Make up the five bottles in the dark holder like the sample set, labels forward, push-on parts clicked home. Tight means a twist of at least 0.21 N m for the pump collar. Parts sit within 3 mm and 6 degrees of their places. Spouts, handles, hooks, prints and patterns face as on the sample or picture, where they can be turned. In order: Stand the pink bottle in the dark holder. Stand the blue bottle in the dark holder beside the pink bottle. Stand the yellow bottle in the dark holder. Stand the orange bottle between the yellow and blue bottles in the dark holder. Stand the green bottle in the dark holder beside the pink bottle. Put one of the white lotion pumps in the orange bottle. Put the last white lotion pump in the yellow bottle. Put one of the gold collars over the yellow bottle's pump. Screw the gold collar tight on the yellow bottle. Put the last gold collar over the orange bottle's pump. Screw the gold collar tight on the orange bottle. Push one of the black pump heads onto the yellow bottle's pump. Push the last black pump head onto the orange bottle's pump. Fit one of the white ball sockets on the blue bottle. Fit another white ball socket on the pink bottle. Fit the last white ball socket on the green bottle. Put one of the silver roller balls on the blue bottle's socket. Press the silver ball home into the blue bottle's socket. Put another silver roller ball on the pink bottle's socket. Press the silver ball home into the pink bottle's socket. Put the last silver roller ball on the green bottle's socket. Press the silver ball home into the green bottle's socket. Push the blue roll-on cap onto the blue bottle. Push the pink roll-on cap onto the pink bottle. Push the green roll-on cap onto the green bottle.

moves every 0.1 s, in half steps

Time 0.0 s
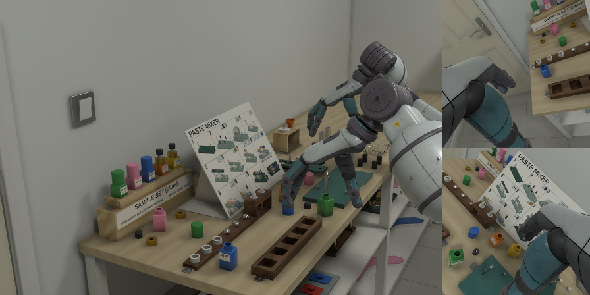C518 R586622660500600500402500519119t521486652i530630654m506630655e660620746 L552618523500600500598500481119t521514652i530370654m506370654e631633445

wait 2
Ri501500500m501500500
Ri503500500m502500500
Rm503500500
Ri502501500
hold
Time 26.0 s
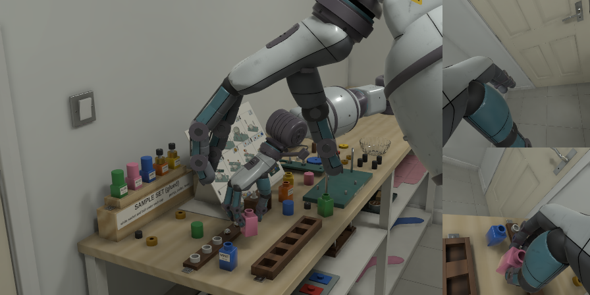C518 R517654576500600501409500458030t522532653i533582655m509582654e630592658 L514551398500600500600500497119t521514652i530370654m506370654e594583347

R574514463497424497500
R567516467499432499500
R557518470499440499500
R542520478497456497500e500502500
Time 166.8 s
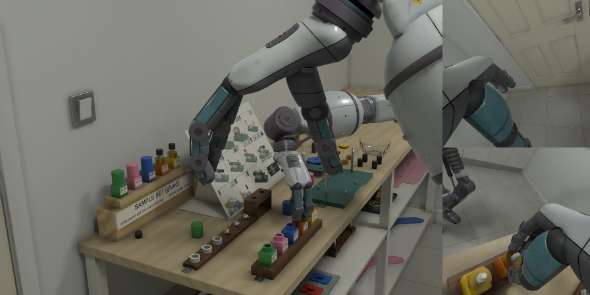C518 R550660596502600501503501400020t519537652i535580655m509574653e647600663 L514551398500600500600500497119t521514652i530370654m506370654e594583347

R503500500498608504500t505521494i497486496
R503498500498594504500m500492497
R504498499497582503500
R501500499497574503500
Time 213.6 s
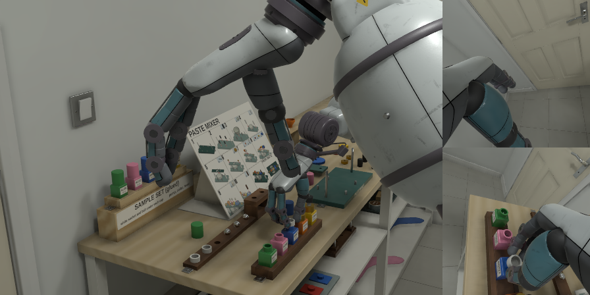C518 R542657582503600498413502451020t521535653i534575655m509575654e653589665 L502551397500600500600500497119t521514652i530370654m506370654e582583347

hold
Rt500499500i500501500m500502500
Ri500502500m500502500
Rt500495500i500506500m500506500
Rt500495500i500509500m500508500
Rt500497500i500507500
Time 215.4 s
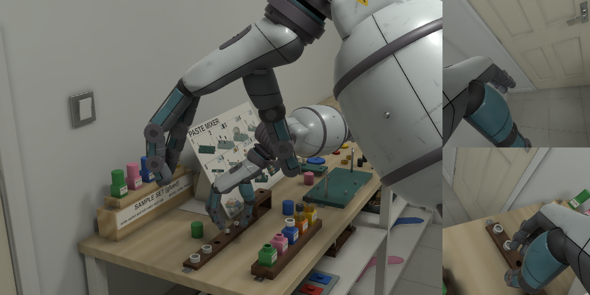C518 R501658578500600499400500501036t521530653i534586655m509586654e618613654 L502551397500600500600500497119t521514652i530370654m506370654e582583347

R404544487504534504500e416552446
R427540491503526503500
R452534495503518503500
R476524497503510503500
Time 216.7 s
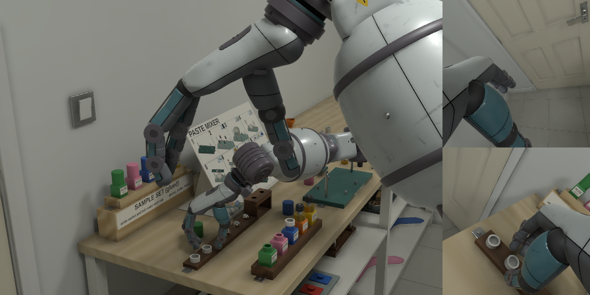C518 R487671576498600500402498518036t521530653i534586655m509586654e605625644 L502551397500600500600500497119t521514652i530370654m506370654e582583347

R500514500i500495500
R500508500t500504500i500495500m500496500
Rt500503500i500495500m500496500
Rt500503500i500494500m501496500
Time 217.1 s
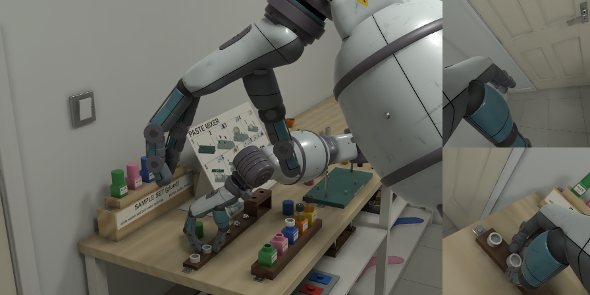C518 R487673576497600500402497518025t522535653i534580655m509581654e605626644 L502551397500600500600500497119t521514652i530370654m506370654e582583347

Rt500503500i500494500m501495500
Rt500499500i500494499m500495500
Ri500499499m500495500
Rt500504499i499497499m500500499
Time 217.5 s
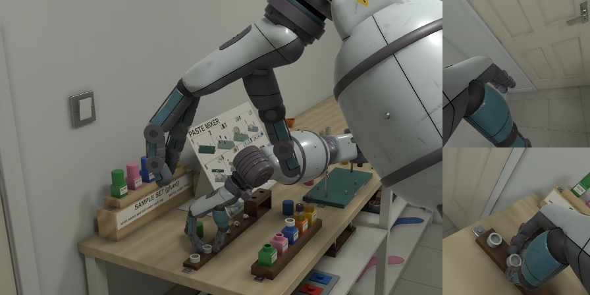C518 R487673576497600500402497518020t522535653i534576655m509576655e605626644 L502551397500600500600500497119t521514652i530370654m506370654e582583347

Rt500509498i499495498m500498498
R501502499t501514497i499492498m499496498
Rm499495498
hold
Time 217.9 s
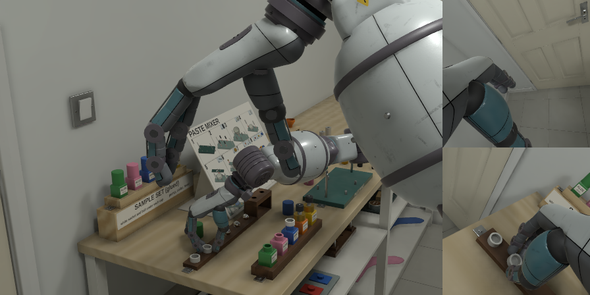C518 R487673576497600500402497518019t522537653i534575654m509576653e605626644 L502551397500600500600500497119t521514652i530370654m506370654e582583347

R500500500
R500496500m500496499
R500482500
R504466499
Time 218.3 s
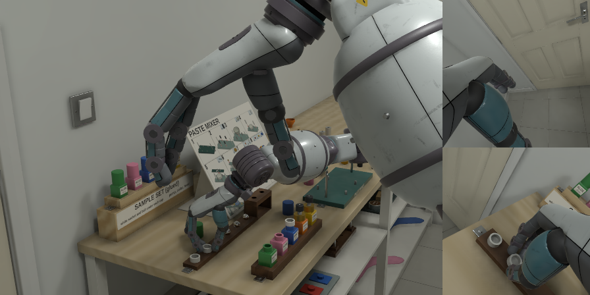C518 R487672576498600500402498518017t521538653i534575655m509576654e605626644 L502551397500600500600500497119t521514652i530370654m506370654e582583347

R524450497500492500500e510472518
R546446494500480500500e528464528
R570448491500470500500e550456541
R590454486500462500500e564452544
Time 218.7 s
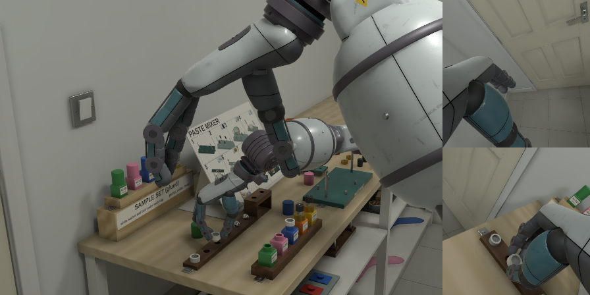C518 R495661574497600500400497506017t521538653i534575655m509576654e610619649 L502551397500600500600500497119t521514652i530370654m506370654e582583347

R600462485500458500500e574450546
R601468484499456499500e577448544
R603474483499454496500
R601476484500456497500
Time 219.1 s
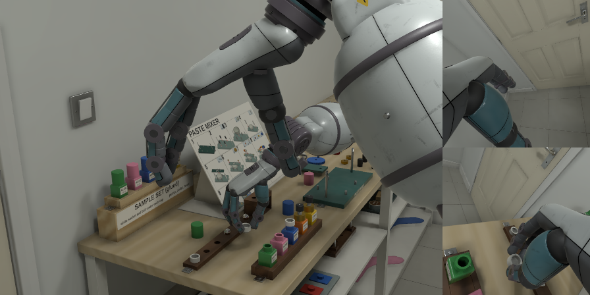C518 R515654571497600500403497476017t521538653i534575655m509576654e625609658 L502551397500600500600500497119t521514652i530370654m506370654e582583347

R591482485499460499500
R578490488497466497500
R556500490497476497500
R536508495499484499500
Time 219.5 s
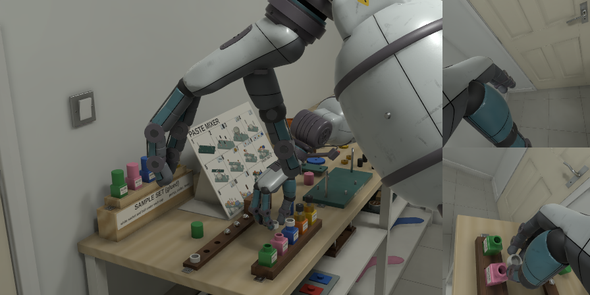C518 R531652568497600499411497454017t521538653i534575655m509576654e637601662 L502551397500600500600500497119t521514652i530370654m506370654e582583347

R516510497
hold
hold
hold
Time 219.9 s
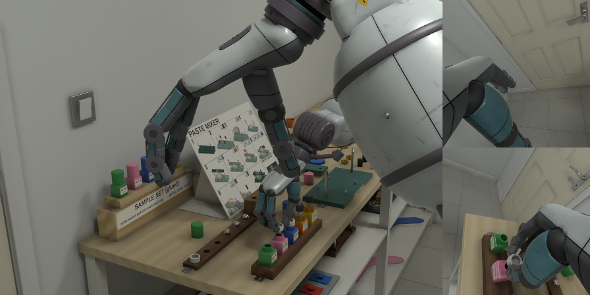C518 R533653568498600499413498451017t521538653i534575655m509576654e639600662 L502551397500600500600500497119t521514652i530370654m506370654e582583347

R501502501502500493500
R501504501505500490500
R500510500
R501518499
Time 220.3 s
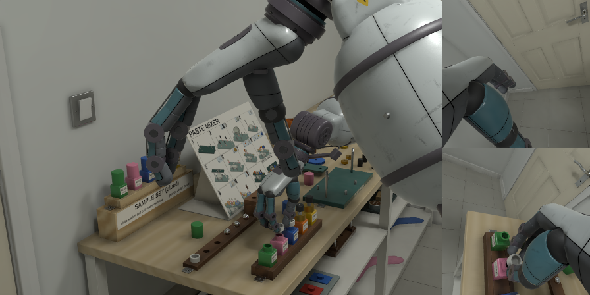C518 R534654568502600501413502451017t521538653i534575655m509576654e636602662 L502551397500600500600500497119t521514652i530370654m506370654e582583347

R503520500
R500516500
R500508500
R500504500
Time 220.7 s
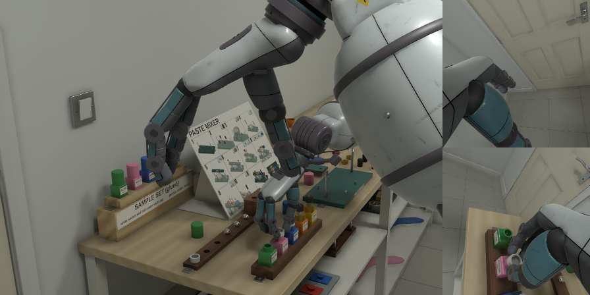C518 R534657568502600501413502451017t521538653i534575655m509576654e636602662 L502551397500600500600500497119t521514652i530370654m506370654e582583347

Ri498492498m500496499
hold
Rt501509498i499494498m500497499
Rt500503499i500498499m500499499
Rt500499500i500501500m500500499
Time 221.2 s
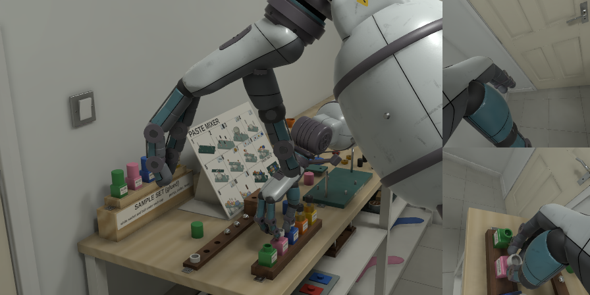C518 R534657568502600501413502451017t521538653i534575655m509576654e637602662 L502551397500600500600500497119t521514652i530370654m506370654e582583347

Ri500501500m500501500
Rt500499500i500501500m500501500
Ri500501500m500501500
Rt500497500i500503500m500503500
Rt501494500i500509499m500507500
Rt501496500i500507499
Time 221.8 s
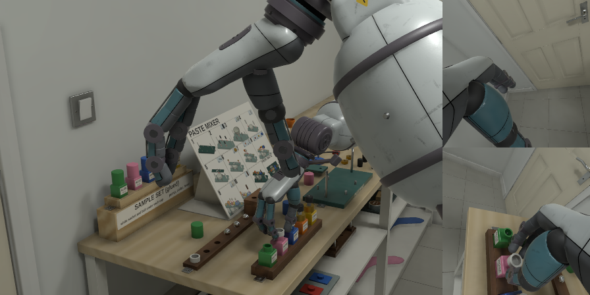C518 R534658568502600501413502451030t521532653i534582654m509582654e637602662 L502551397500600500600500497119t521514652i530370654m506370654e582583347

Ri500504500
R499496499
R497482500
R489464499500504500500
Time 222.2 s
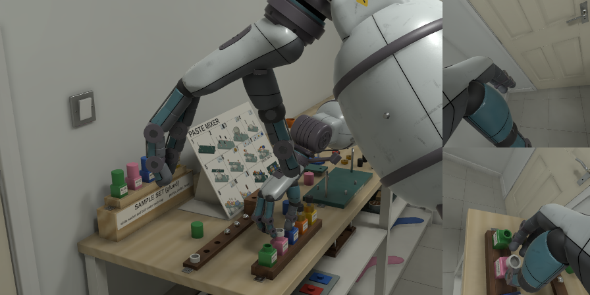C518 R533655568502600501413502451032t522531653i534584654m509584654e636602662 L502551397500600500600500497119t521514652i530370654m506370654e582583347

R463456498500514500500
R434464495500524500500t500498500i499502500m500502500e441526483
R406486491499534501500e419540470
R391508490500540503500e409548461
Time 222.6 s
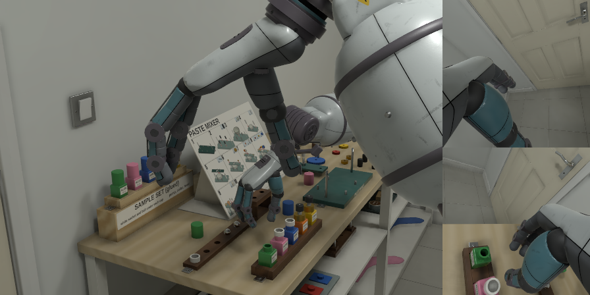C518 R519650567502600499405502468036t521530653i533586655m509586654e626606658 L502551397500600500600500497119t521514652i530370654m506370654e582582347

R386526490500542503500
R387534491501542504500
R389540490501542504500
R391542490503540506500
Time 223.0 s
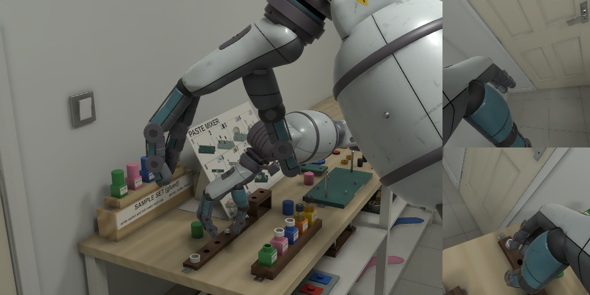C518 R496656565501600499400501497036t521530653i533586655m509586654e607618648 L502551397500600500600500497119t521514652i530370654m506370654e582583347

R401544492503536506500e427540442
R417542494504532504500
R442538496503522503500
R465532497501514504500
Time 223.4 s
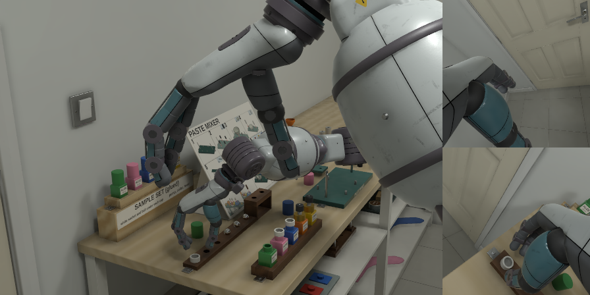C518 R481664564499600500401499516036t521530653i533586655m509586654e594625637 L502551397500600500600500497119t521514652i530370654m506370654e582583347

R484518501
hold
hold
hold
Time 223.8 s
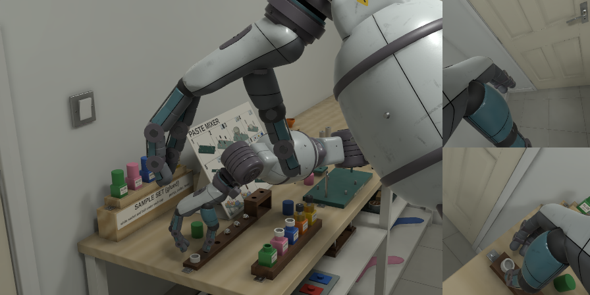C518 R480666564498600500402498518036t521530653i533586655m509586654e593627636 L502551397500600500600500497119t521514652i530370654m506370654e582583347

R500516500
R500528500
R500532500
R499526501t500502500i500499500m500499500
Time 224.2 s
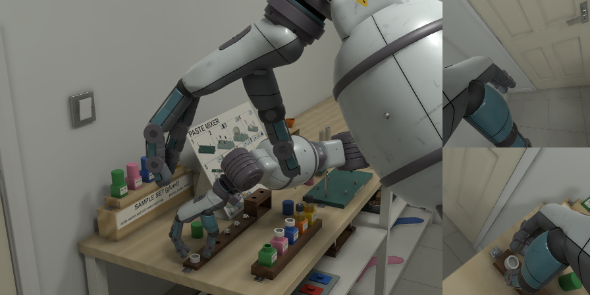C518 R479670564498600500402498518036t521530653i533586655m509586654e594628636 L502551397500600500600500497119t521514652i530370654m506370654e582583347

R500522500t500505500i500495500m500496500
R501516499
Rt500504500i500495500m500496500
Rt500503500i500495500m500496500
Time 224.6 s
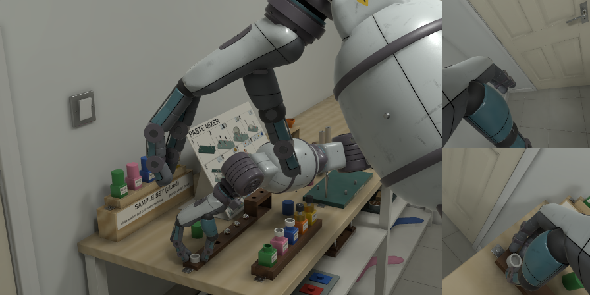C518 R479673564497600500402497518027t522535653i533582655m509582654e594630635 L502551397500600500600500497119t521514652i530370654m506370654e582583347

Rt500503500i500495500m500496500
Rt500499500i500494500m500496501
R500506500i500494500m500496501
Ri500493499m500495500
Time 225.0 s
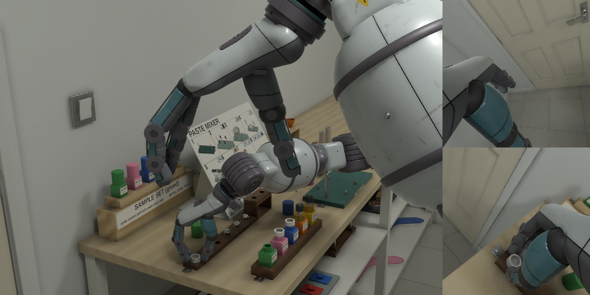C518 R479672564497600500402497518022t522534653i534577655m509577655e594630635 L502551397500600500600500497119t521514652i530370654m506370654e582583347

Ri500492499m500494499
R501506499500500497500i500495499m500499499
Rt500505499m500498499
Rt500510498i499495498m500497498
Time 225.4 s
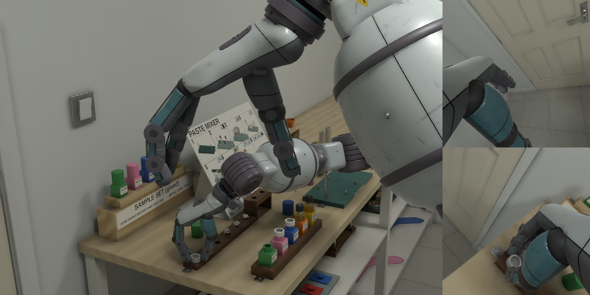C518 R479672564497600500402497518020t522534653i534574655m509574654e594630635 L502551397500600500600500497119t521514652i530370654m506370654e582583347

Rt501514497i499493498m500494498
R503502500t501512497
R503496500t501512497i498492497m499494498
R501480499
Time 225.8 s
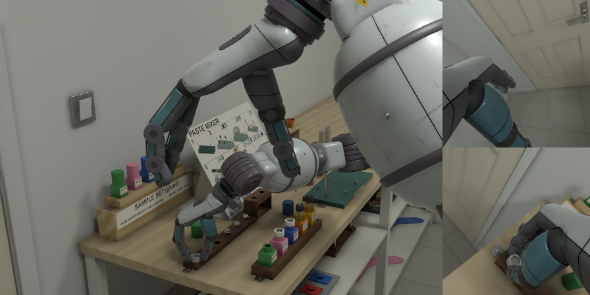C518 R479672564498600500402498518017t522537653i534574655m509574654e594630635 L502551397500600500600500497119t521514652i530370654m506370654e582583347

R509460498500496500500m499493497e498478507
R536442492500484500500e516470523
R566438486500472500500e535464539
R593446478500460500500e553462549
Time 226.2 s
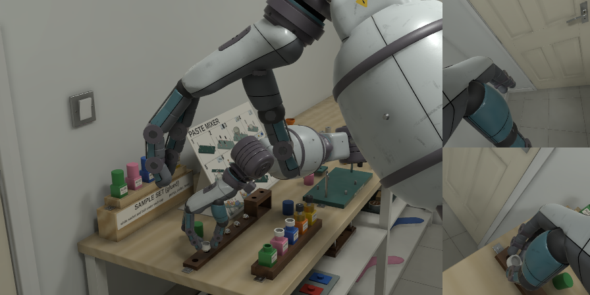C518 R488661562497600500400497505017t521536653i533573654m508573654e597625640 L502551397500600500600500497119t521514652i530370654m506370654e582583347

R607452476500452500500e564456556
R616462473499448499500
R616468473497448497500
R609474474499452496500
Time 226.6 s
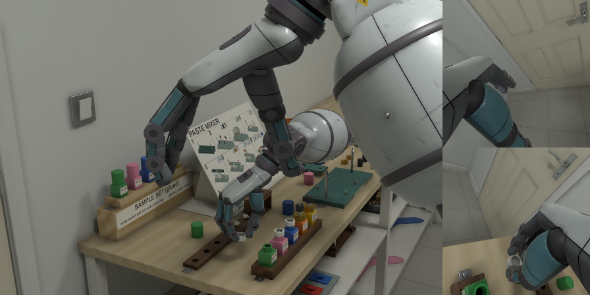C518 R511654557497600500405497470017t521536653i533573654m508573654e611616650 L502551397500600500600500497119t521514652i530370654m506370654e582583347

R597484477500456497500
R572498481499468499500
R546508488497478497500
R522508494
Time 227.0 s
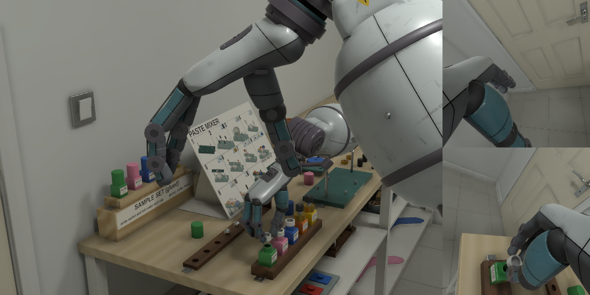C518 R525653553498600499413498451017t521536653i533573654m508573654e620612655 L502551397500600500600500497119t521514652i530370654m506370654e582583347

hold
R500502500
hold
hold
R500502503502500496500
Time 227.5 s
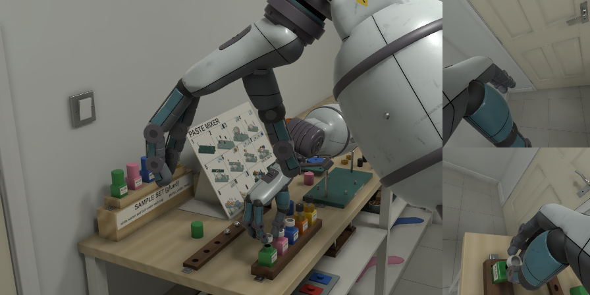C518 R525653553499600499413498451017t521536653i533573654m508573654e621612656 L502551397500600500600500497119t521514652i530370654m506370654e582583347

R500504503505500490500
R499510501
R500516500
R501518501e503498500
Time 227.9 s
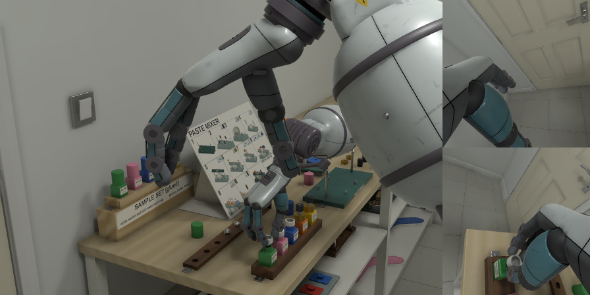C518 R525655554503600501413503451017t521536653i533573654m508573654e619613655 L502551397500600500600500497119t521514652i530370654m506370654e582583347

R501516501
R500510500
hold
hold
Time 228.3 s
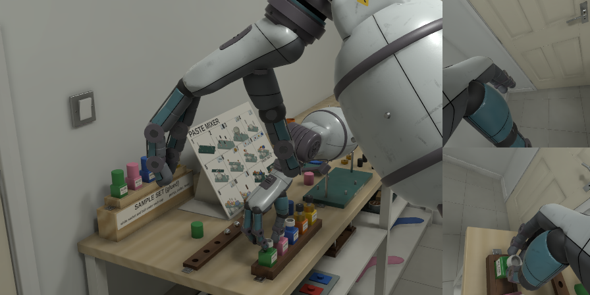C518 R525657554503600501413503451017t521536653i533573654m508573654e619613655 L502551397500600500600500497119t521514652i530370654m506370654e582583347

Ri499494498
Rt501509498i499495499m500496499
Rt500503500i500498500m500499500
Rt500499500i500500499m500500499
Ri500500499m500500499
Rt500499500i500501500m500501500
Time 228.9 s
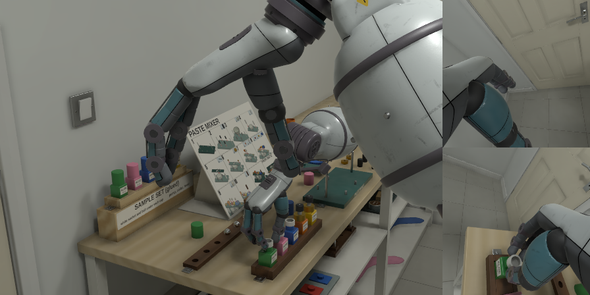C518 R525657554503600501413503451020t521534653i534574654m508574654e619613655 L502551397500600500600500497119t521514652i530370654m506370654e582583347

Ri500501500m500501500
Rt500497500i500503500m500503500
Rt500495500i499509500m500509500
Ri500509500m500509501
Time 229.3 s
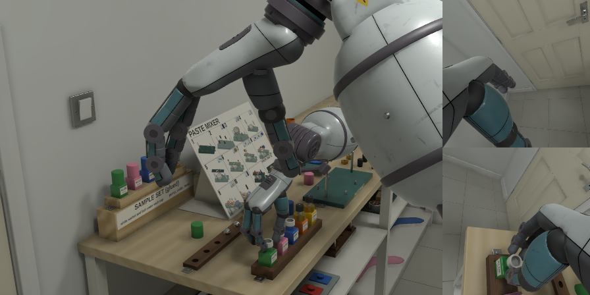C518 R525658554503600501413503451027t521532653i534579654m508578654e619613655 L502551397500600500600500497119t521514652i530370654m506370654e582583347

Rt500499500i500506500
R500496500
R500480503t501502500
R498464513500504500500m501500500
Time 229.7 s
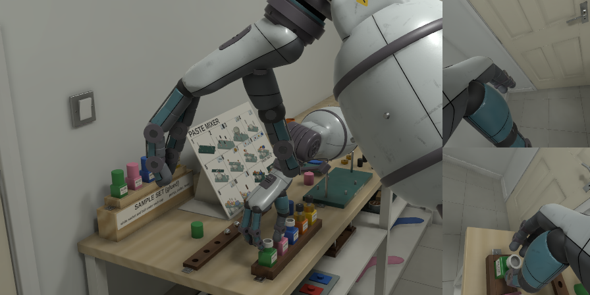C518 R525656554503600501413503451034t521531653i534584654m508584655e619612655 L502551397500600500600500497119t521514652i530370654m506370654e582583347

R494456541500516500500t500501500
R489460572499528501500t500501500i500499500
R486478598500538503500
R486498613500544503500
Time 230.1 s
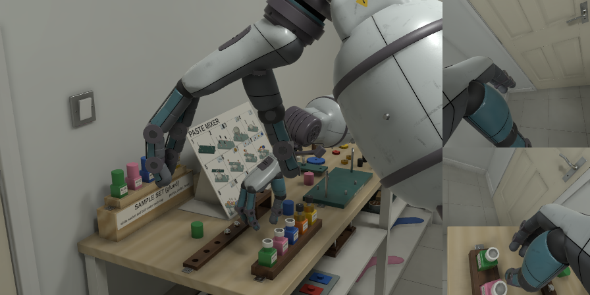C518 R523649564502600500407502463032t521532653i534584654m509584655e626606658 L502551397500600500600500497119t521514652i530370654m506370654e582583347

R485514618500548503500
R484522617500548503500
R483526615501546504500
R483530615503546503500
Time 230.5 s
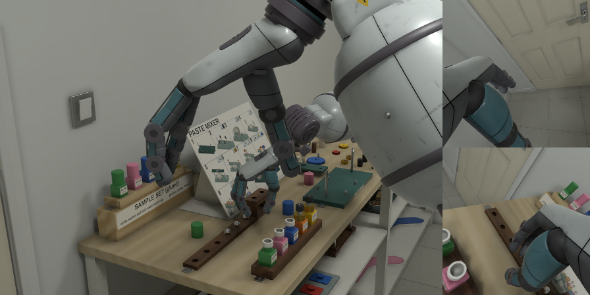C518 R520652587500600499400500496032t522532653i534584654m509584655e638600662 L502551397500600500600500497119t521514652i530370654m506370654e582583347

R486532615503546503500
R484534614503546503500e525482507
R485536603503542503500e514488504
R486534588503536503500
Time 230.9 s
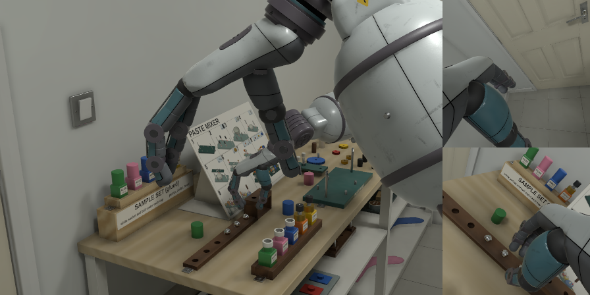C518 R517659614498600500405498531031t522532653i534584654m509584655e643597664 L502551397500600500600500497119t521514652i530370654m506370654e582583347

R491534562501524501500
R494528538501516501500
R498518515
hold
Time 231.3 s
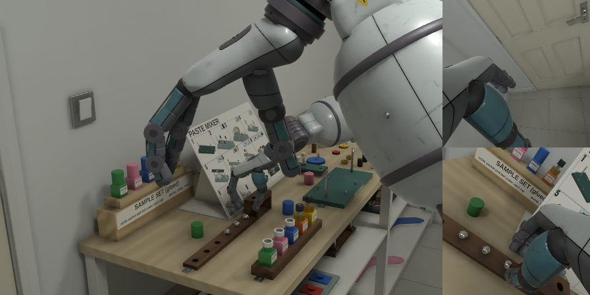C518 R515665623497600501410497543031t522532653i534584654m509584655e644597664 L502551397500600500600500497119t521514652i530370654m506370654e582583347

hold
hold
R499514499
R499528499
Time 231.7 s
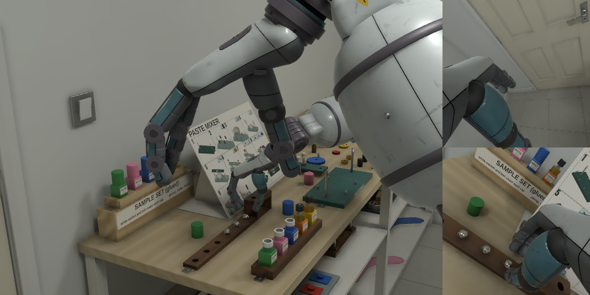C518 R515665623497600501410497543031t522532653i534584654m509584655e644598664 L502551397500600500600500497119t521514652i530370654m506370654e582583347

R500536497
R500532500t500501500i500499500m500498500
R500524500t500505500i500496500m500495500
R500516500m500495500
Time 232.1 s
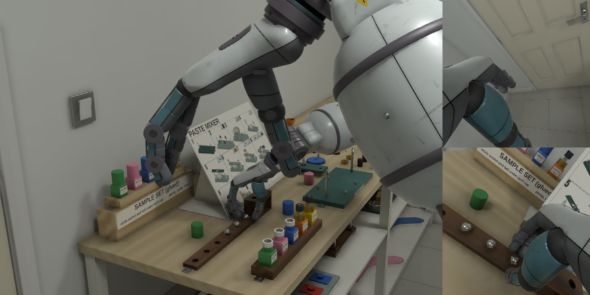C518 R515672623497600501410497543028t522534653i534582654m509582655e643600663 L502551397500600500600500497119t521514652i530370654m506370654e582583347

Rt500504500i500496500m500495500
Rt500504500i500496500m500495500
Rt500504500i500496500m500495500
Rt500504500i500496500m500495500
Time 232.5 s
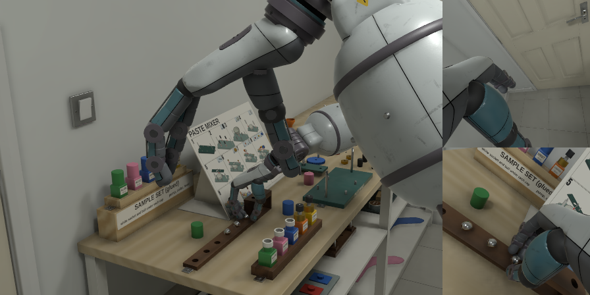C518 R515673623497600501410497543017t522539653i534577654m509576655e643600663 L502551397500600500600500497119t521514652i530370654m506370654e582583347

Rt500504500i500496500m499500500
Rt499504500i500495500m500502500
Rt499502500i500501500
Rt500503499i499499499m500496499
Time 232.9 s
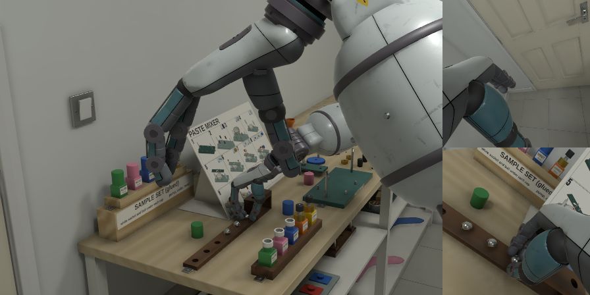C518 R515673623497600501410497543013t521542654i534574655m509576655e643600663 L502551397500600500600500497119t521514652i530370654m506370654e582583347

Rt501506498i499497499m500494499
Rt502509497i499494498m499493498
Rm500495498
R500500500i500496499m500496499
